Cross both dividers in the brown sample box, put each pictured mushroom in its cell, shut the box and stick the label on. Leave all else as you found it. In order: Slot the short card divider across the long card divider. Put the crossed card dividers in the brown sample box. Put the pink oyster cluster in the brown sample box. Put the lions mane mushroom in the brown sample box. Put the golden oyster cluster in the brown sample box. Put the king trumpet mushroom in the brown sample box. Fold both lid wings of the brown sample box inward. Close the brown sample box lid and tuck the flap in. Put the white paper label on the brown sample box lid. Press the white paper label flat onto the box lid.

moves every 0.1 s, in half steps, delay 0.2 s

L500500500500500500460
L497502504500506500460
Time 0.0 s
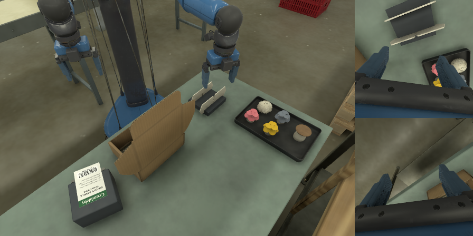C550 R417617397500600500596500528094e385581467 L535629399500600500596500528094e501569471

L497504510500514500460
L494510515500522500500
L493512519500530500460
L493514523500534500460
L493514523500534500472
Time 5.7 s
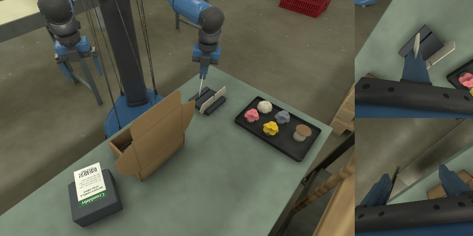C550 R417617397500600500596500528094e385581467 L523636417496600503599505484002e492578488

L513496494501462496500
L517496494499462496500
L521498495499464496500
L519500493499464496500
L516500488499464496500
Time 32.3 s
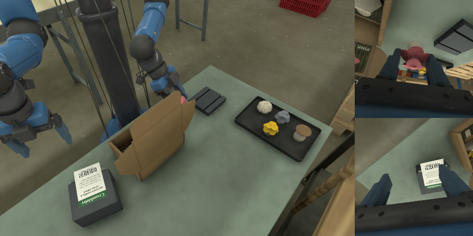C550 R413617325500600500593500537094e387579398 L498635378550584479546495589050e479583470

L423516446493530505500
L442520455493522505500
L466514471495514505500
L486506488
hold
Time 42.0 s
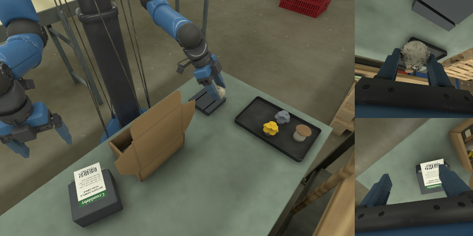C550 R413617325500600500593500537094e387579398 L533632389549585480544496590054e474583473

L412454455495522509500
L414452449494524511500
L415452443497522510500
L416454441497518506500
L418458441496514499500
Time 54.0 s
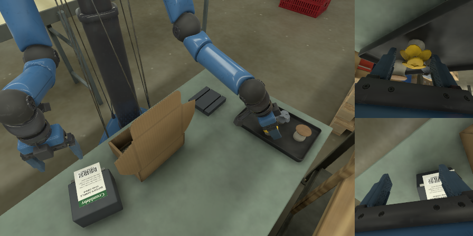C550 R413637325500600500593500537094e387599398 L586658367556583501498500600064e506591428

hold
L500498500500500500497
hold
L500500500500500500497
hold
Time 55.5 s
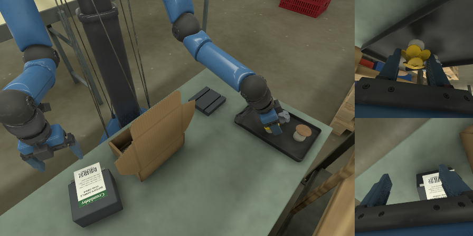C550 R413637324500600500593500537094e387599398 L586653367556583501498500600050e506591429

L419478531501516508500
L404488536501518508500
L400490536501518508500
L398490532501518506500
L401488528502518502500
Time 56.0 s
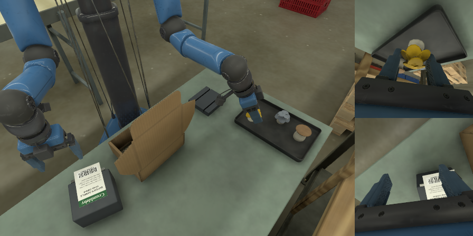C550 R413637325500600500593500537094e387599398 L566646374550586494511501599050e494599442

L399488526500516498500
L398486521501514496500
L398484517501514492500
L399484513501514490500
L398486505501516492500
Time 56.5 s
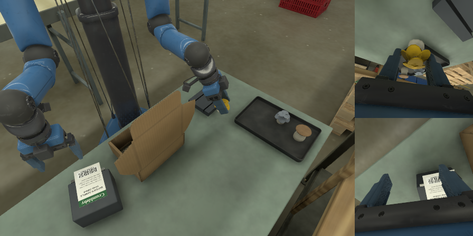C550 R413637325500600500593500537094e387599398 L536641382550586486528499596050e478603464

L398486493501518494500
L398486479498520500500
L398488465497522506500
L402492449499524510500
L408494438498524514500
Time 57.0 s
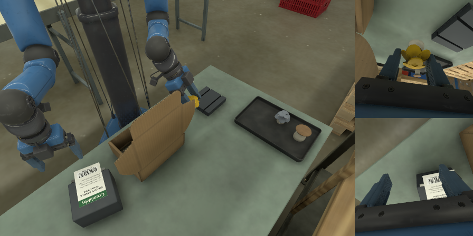C550 R413637325500600500593500537094e387599398 L508637379549584477544499590050e478603471

L413496429498524514500
L421498422499522508500
L430500415497520504500
L438504410498516498500
L447506407497512493500
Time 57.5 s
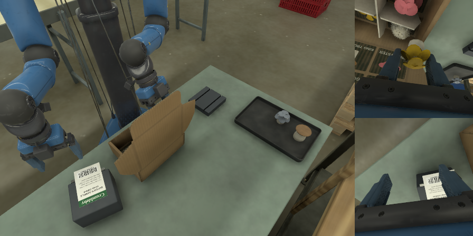C550 R413637325500600500593500537094e387599398 L487636361537587467561504579050e477603460

L451506408497510492500
L460506417497508492500
L469504437499506494500
L481502463499504496500
L492500485
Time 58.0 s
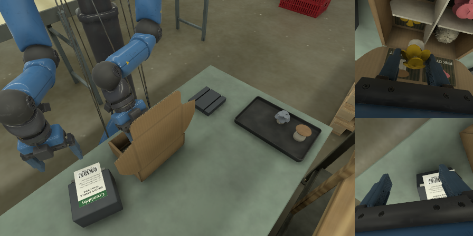C550 R413637324500600500593500537094e387599398 L473638336540584462569500573050e470598435

hold
hold
hold
L500516500
L500534502
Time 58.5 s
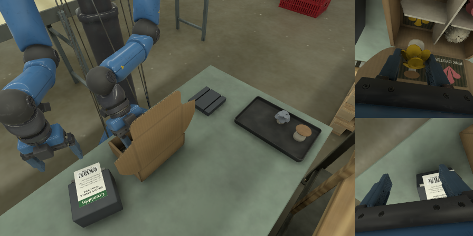C550 R413637325500600500593500537094e387599398 L472638334540583461569500572050e469597434

L500542502
L500546502
L500546502
L498544502
L498540502
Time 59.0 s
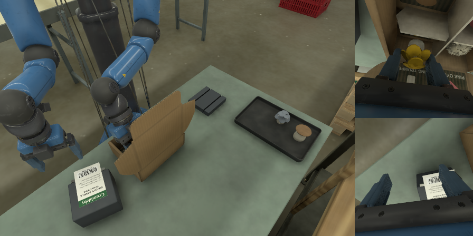C550 R413637325500600500593500537094e387599398 L472648334540583461569500572050e470598434

L500534500
L500526500
L500516502
L500508502
hold
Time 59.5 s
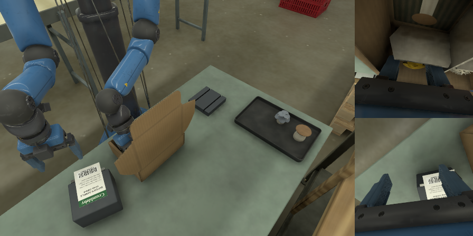C550 R413637325500600500593500537094e387599398 L472658335540583461569500572050e469597434

L500500500
hold
L500500500500500500510
hold
hold
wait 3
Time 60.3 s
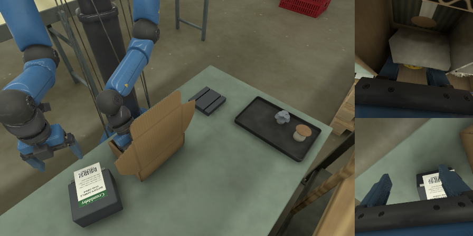C550 R413637325500600500593500537094e387599398 L472658335540583461569500572057e469597434

L500494500
L500474500
L500450500
L500432500
L501428504502502498500
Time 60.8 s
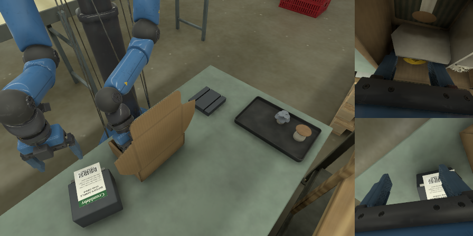C550 R413637325500600500593500537094e387599398 L472653335540583461569500572060e469598434

L513436520501504492500
L528450541502508488500
L543468563503514482500
L553484579502518476500
L558492587502518472500
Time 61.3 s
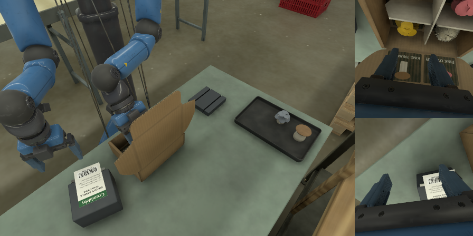C550 R413637324500600500593500537094e387599398 L476638341543581460573495568060e471599439

L560492588502518474500
L563494582501514478500
L568500577500510484500
L573506569501504492500
L580510560502496502500
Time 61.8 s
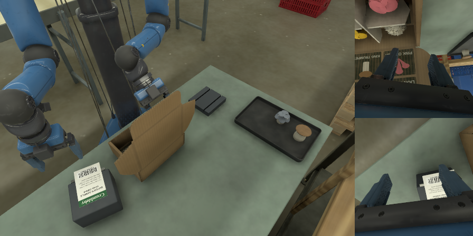C550 R413637325500600500593500537094e387599398 L492636364553571453580477556060e478603466

L584516545500486514500
L586522533501480522500
L590518523501482522500
L594512520501484520500
L598502518504490515500
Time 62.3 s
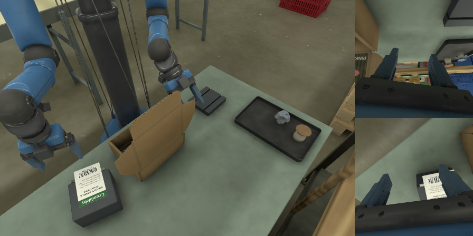C550 R413637325500600500593500537094e387599398 L515640377549577459576485563060e477602481

L601492515505496509500
L599484513506502503500
L600480511506506499500
L600480505507508497500
L600484496505506497500
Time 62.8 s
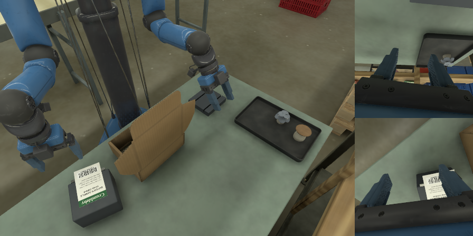C550 R413637325500600500593500537094e387599398 L543639382543583463575490565060e474603471

L601492487
L600500478500500500500
L597508472498496502500
L594514465495492503500
L591516461493490505500
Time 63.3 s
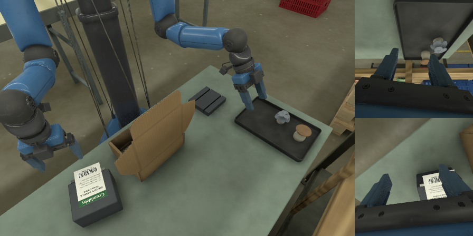C550 R413637325500600500593500537094e387599398 L571637378542583464577488562060e487602456

L589518458493490507500
L589520458493490507500
L585520460493490505500
L567516467493492503500
L548510479495494503500
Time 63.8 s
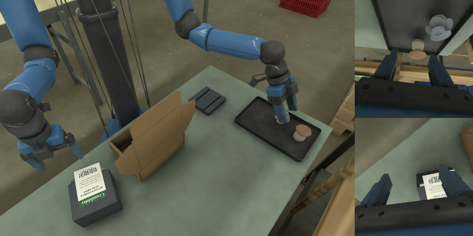C550 R413637325500600500593500537094e387599398 L596642368541583462572497570060e508595441

L522504489
hold
hold
L498498500
L502502498500500500511
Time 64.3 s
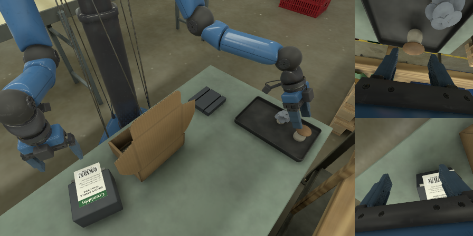C550 R413637325500600500593500537094e387599398 L605644364540583462569500572060e518588434

L507516491
L514528486
L514530486
L512526488
L510524489
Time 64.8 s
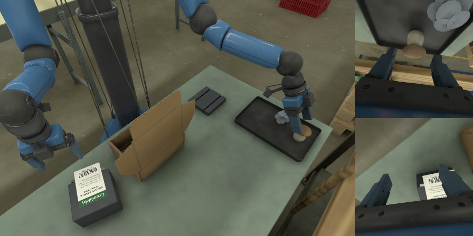C550 R413637325500600500593500537094e387599398 L607648361540583462569500572071e520586432

L511520492
L511520492
L509518493
L505510495
hold
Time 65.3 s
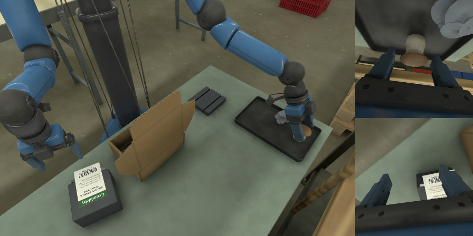C550 R413637325500600500593500537094e387599398 L610655358540583462569500572071e527579427

hold
hold
hold
L500500502500500500497
hold
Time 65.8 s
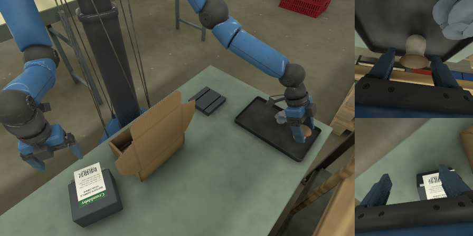C550 R413637325500600500593500537094e387599398 L611655358540583461569500572071e528578426

hold
hold
hold
L500498500500500500497
hold
L500500500500500500497
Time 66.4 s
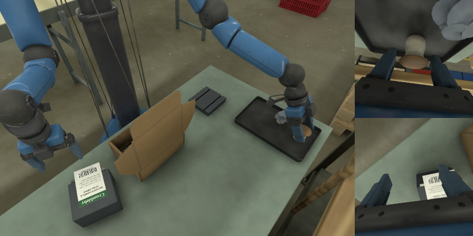C550 R413637325500600500593500537094e387599398 L611655358540583461569500572065e528578426

hold
L500498500500500500497
hold
L498500500500500500497
hold
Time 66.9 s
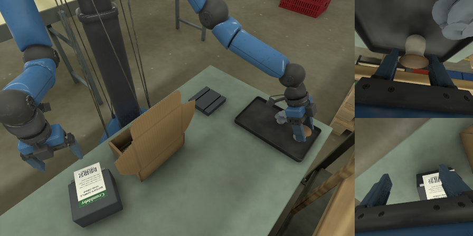C550 R413637325500600500593500537094e387599398 L611655358540583461569500572059e528578426

L500500500500500500497
hold
L500498502500500500497
hold
L500500500500500500497
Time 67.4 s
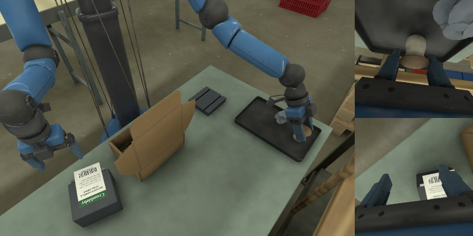C550 R413637325500600500593500537094e387599398 L611655358540583462569500572050e528578426

hold
hold
L500496500500500500497
L500476500
L497454504
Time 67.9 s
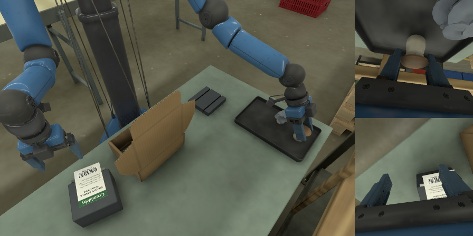C550 R413637325500600500593500537094e387599398 L611655358540583462569500572048e528578426

L484444512500504502500
L468444524499508506500
L446450537501514510500
L428454548502518514500
L417458553502520516500
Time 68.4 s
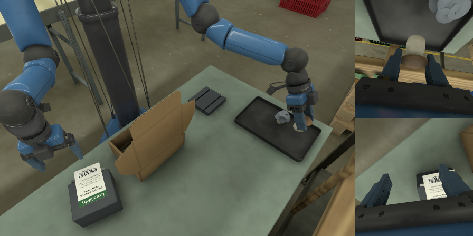C550 R413637325500600500593500537094e387599398 L604642363534585460573503568047e519587434

L416458550502520514500
L411458544501518510500
L408460535499514504500
L403464526500510498500
L403466516501506494500
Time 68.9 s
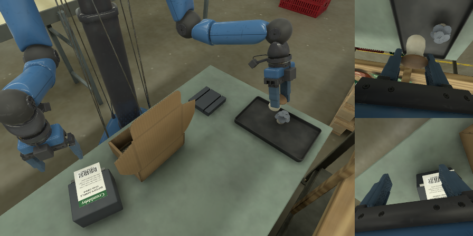C550 R413637325500600500593500537094e387599398 L583631375519588456582510556047e509595444

L402470508499504492500
L400472504499502490500
L399476501499504490500
L399478501497506493500
L397484499496506497500
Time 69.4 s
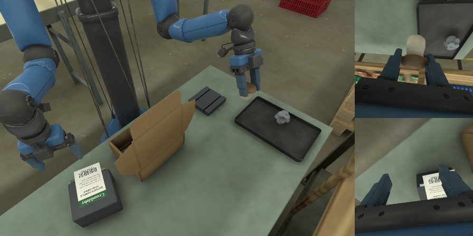C550 R413637325500600500593500537094e387599398 L556622379524586456585503552047e490602454

L395488497498508502500
L394494495497512506500
L392498494497512510500
L392502490496512512500
L393504488498512512500
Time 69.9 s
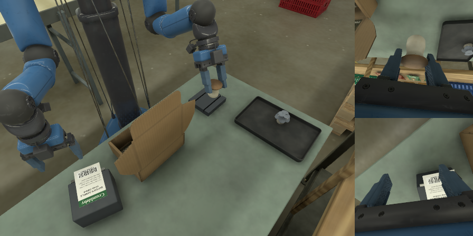C550 R413637325500600500593500537094e387599398 L527619378521585451589504545047e477603467

L393504484499512510500
L394508478497510508500
L397508471497508504500
L400510467
L400512463498502498500
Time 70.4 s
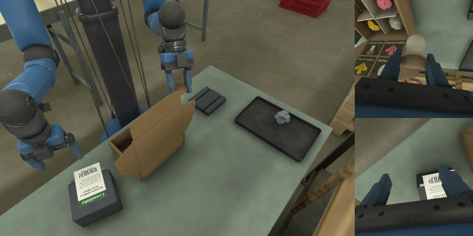C550 R413637325500600500593500537094e387599398 L495620373509585448593512536047e476603475

L403514457499502494500
L408512454499500492500
L408512454499498492500
L408514454501498490500
L414512455501498490500
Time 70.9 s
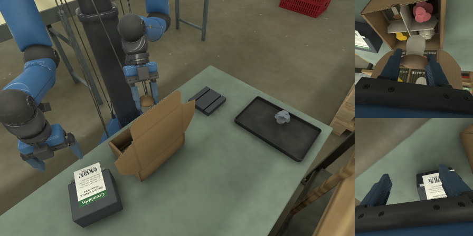C550 R413637325500600500593500537094e387599398 L471623363514584448593507536047e479603468

L431508464499498492500
L451506477
L473504488500500498500
hold
hold
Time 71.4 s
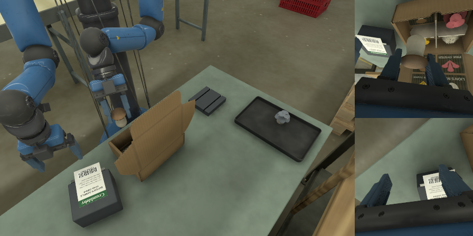C550 R413637324500600500593500537094e387599398 L452626354521583448593500538047e473602453

hold
B500500501
L500498500 B500494508
B501483522
B502471537
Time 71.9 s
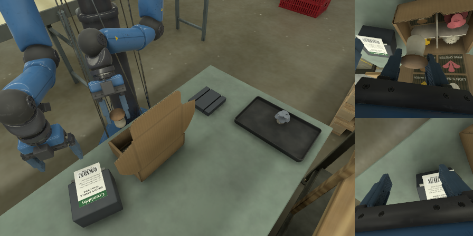C550 R413637325500600500593500538094e387599398 L452626354522583448592499538047e472602452

B504462549
B505454559
B505450564
B506449566
B506451564
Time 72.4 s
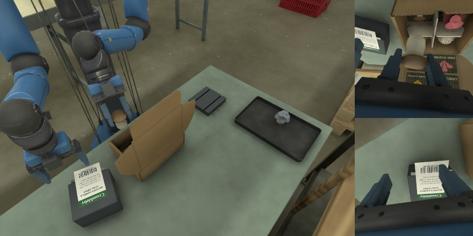C550 R421637315500600500583500555094e382599381 L454626351532583454583499556047e454602452

B505456559
B504464549
B503473537
B501484522
hold
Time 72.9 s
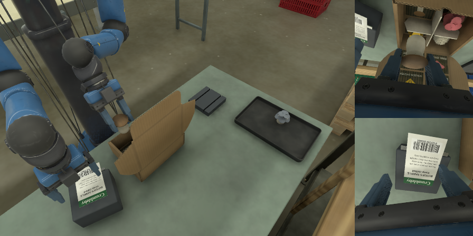C550 R432637306500600500571500570094e380599365 L457626348540583461571499571047e438602448

hold
L505518507 B500500500
L503540505
L500544500500502500500
L498536498
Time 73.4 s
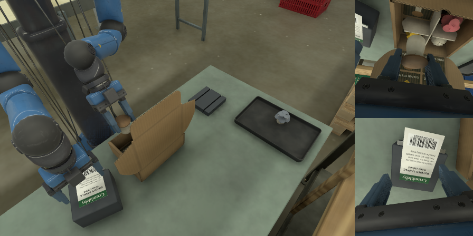C550 R434637306500600500569500572094e381599362 L458629349541583462569500573047e435602447

L500522500
L502506502498500502500
hold
hold
L500516502
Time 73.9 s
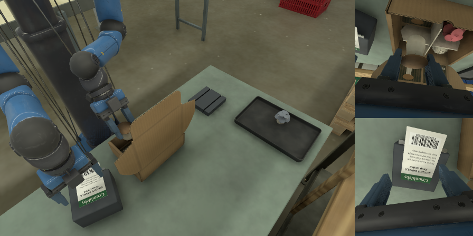C550 R433637306500600500569500572094e380599362 L458635349540583461569501572047e435603450

L502532500
L502540500
L500544500
L500546502
L500544502
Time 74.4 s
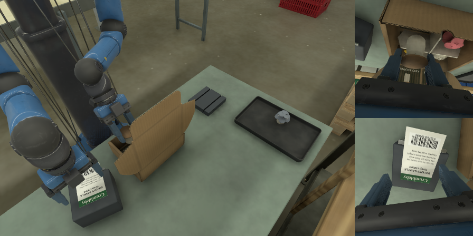C550 R433637306500600500569500572094e380599362 L459643349540583461569501572047e435603451

L500540500
L498532500
L498524500
L500518500
L500508500
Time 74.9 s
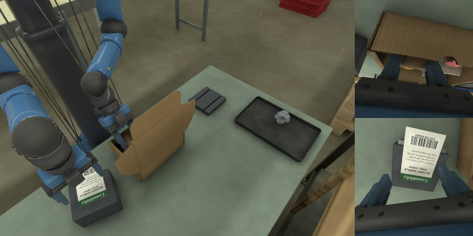C550 R434637306500600500569500572094e380599362 L458654349540583461569501572047e435603452

L500500502502500500500
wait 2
R500500500500500500460 L500500500500500500513
R500500500500500500460
R500498500500500500460
hold
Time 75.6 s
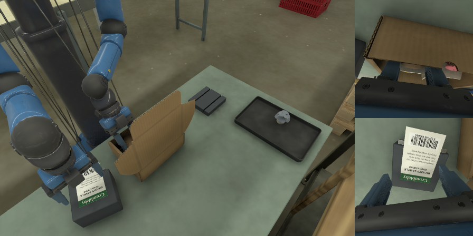C550 R434637306500600500569500572094e380599362 L459655349540583461569500572047e435603452

hold
R500500500500500500460
R500500500500500500460
hold
hold
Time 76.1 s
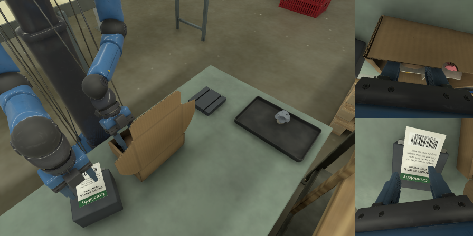C550 R434637306500600500569500572048e380599362 L459655349540583461569500572047e435603452

hold
R500500500500498500500 L500496500
R504496501501492496500 L498474500
R510490501499484490500 L498448500
R516486502500476488500 L498432498
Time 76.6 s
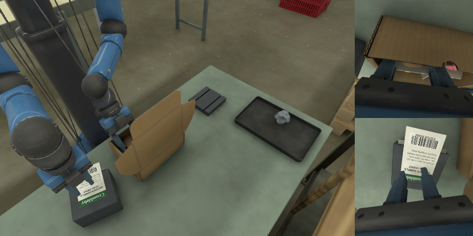C550 R434637306500600500568500573030e380599362 L459654349540583462569500572060e435603452

R518484503500470486500 L502424498500502498500
R520484501500468484500 L508426503500510498500
R520484501501468482500 L515434508500518500500
R522482503501468482500 L523444511502528500500
R519482505500468484500 L529452512502534498500
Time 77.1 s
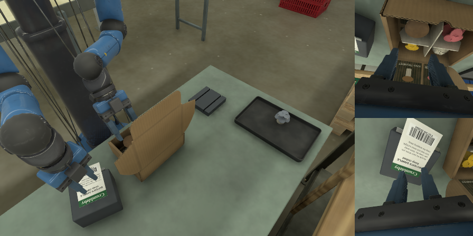C550 R438633306513599502547492588030e380599362 L459635349538583459573500568060e435603451

R520484503500468484500 L530458515500536498500
R520484503500468484500 L530462517500536500500
R520482503500468484500 L532464517502536500500
R520482503500468484500 L534464515500536500500
R518482503500468484500 L534468515500538500500
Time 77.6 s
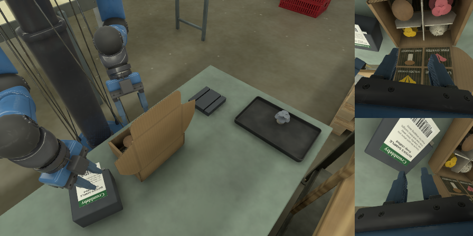C550 R444629307527596509515486598030e380598360 L467623353523583450591499541060e436603455

R518482503501468482500 L536472515500538500500
R519484505501468482500 L538472518500536502500
R519484505500468484500 L540474520500536502500
R518482505500468484500 L543478524498536500500
R518482505500468484500 L550482530496536501500
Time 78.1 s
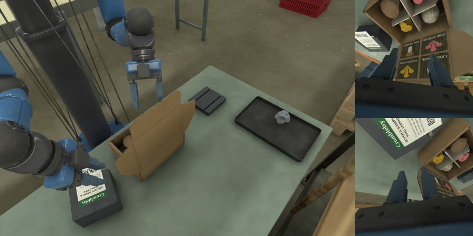C550 R449624308538590520482486597030e381597357 L477614358503583445600500506060e439603452

R518482505500468484500 L557484537496536501500
R518482505500470484500 L563484542496536501500
R518482505500470484500 L565490540496536501500
R516482504500468484500 L565496536495536503500
R516482504500468484500 L561502523495536503500
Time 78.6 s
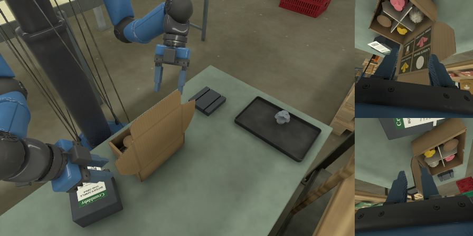C550 R455619309544583534449492586030e384594351 L494610369480580444595501468060e452601446

R516482504500470484500 L558508506494536501500
R512486504502476486500 L552516489496536499500
R508490503501482490500 L544522478496534499500
L534520477496528499500
L523514481498520500500
